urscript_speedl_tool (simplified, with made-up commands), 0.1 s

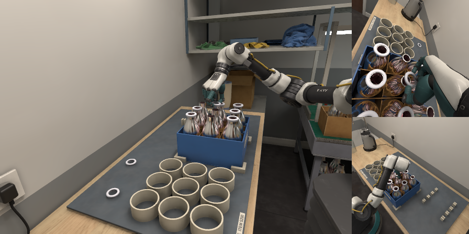R 154 285 849, 0 100 0, -71 0 -70, 21, tips 17 22 107, 17 72 108, 7 44 72, -10 41 64, -22 40 58. Base. Camera 1409, -2 36 93, 100 5 0

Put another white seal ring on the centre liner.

speedl(in_tool([0.001, -0.003, 0.053, 0.00, 0.00, 0.00]), a=5)
rq_move(201)
set_thumb([0.000, 0.000, 0.000])
set_index([0.000, 0.000, 0.000])
set_middle([0.000, 0.000, 0.000])
set_ring([0.000, 0.000, 0.000])
set_little([0.000, 0.000, 0.000])
set_base([0.000, 0.000, 0.00])
